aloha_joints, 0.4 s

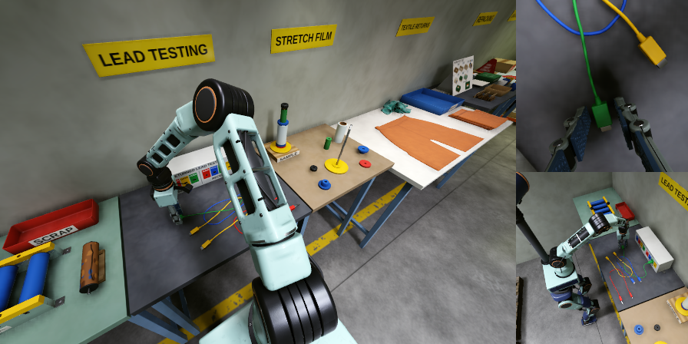R joints 13 51 36 96 -39 47 -31, 545 119 24, 0 1 -100, -95 31 0, 37. Torso joints 381. Base. Camera -10 90 683, 62 -40 -68, -54 -84 0
[0.224, 0.883, 0.634, 1.668, -0.673, 0.814, -0.549, 0.27, 0.381, 0.000, 0.000, 0.000]

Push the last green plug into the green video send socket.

[0.224, 0.884, 0.635, 1.667, -0.672, 0.815, -0.549, 0.00, 0.381, 0.000, 0.000, 0.000]
